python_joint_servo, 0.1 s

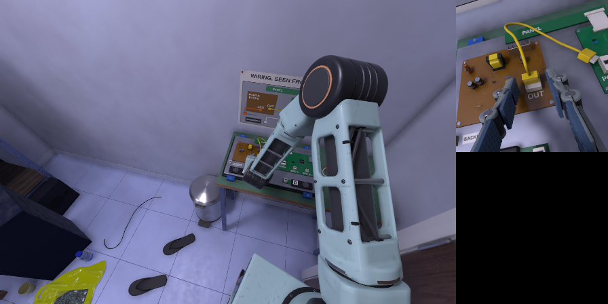R joints -28 53 16 124 34 -52 -18, 504 312 61, 74 20 -64, 27 -96 1, 41. Torso joints 430. Base. Camera -14 174 741, 54 32 -78, 51 -86 0
arm.servo_j([-0.496, 0.918, 0.285, 2.159, 0.586, -0.909, -0.314])
arm.gripper.move(0.041)
torso.move(0.430)
base.move(0.000, 0.000, 0.000)

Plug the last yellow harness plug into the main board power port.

arm.servo_j([-0.499, 0.888, 0.290, 2.193, 0.597, -0.898, -0.319])
